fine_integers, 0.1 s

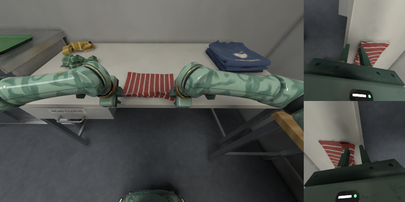R 534 -114 843, 47 0 -88, -88 0 -47, 30. L 539 156 843, 47 -1 -88, 88 -1 47, 30. Base. Head 0 50. Camera 225 0 1195, 64 0 -77, 0 -100 0
53352,-11360,84320,-19434,19528,-4842,3038,53877,15562,84313,19513,19337,4825,3009,0,0,0,-10,8725

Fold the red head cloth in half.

52858,-11657,85782,-19702,19797,-4447,3038,53285,15956,85874,19834,19617,4520,3010,-9,1,0,-10,8725
